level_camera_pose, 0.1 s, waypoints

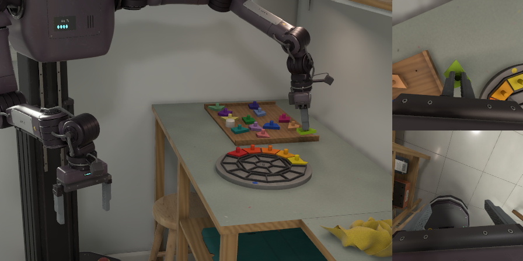R -251 654 1265, 0 100 0, -79 0 -61, 110. L 376 603 1816, 17 98 -4, -22 0 -98, 11. Base. Camera 1465, 1 33 94, 100 -3 0
R437664566500600500421500439110 L594651704517598496478500402011 B500500500

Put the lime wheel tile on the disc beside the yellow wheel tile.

R437663566500600500421500439110 L589651681517599502507500400000
